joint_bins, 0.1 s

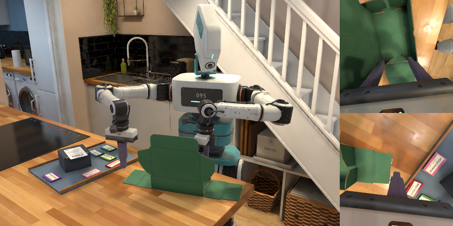R joints 97 48 -94 95 -85 91 -133, 489 -255 982, 0 0 -100, -1 -100 0, 0. L joints 93 27 -84 91 93 -93 -27, 490 89 1003, 3 -7 -100, -100 1 -3, 78. Torso joints 381. Base. Camera 1602 373 1608, -90 -33 -30, -34 94 -2

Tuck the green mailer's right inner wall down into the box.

124 127 127 128 125 124 128 0 128 128 128 128 128 128 128 158 128 128 128 128
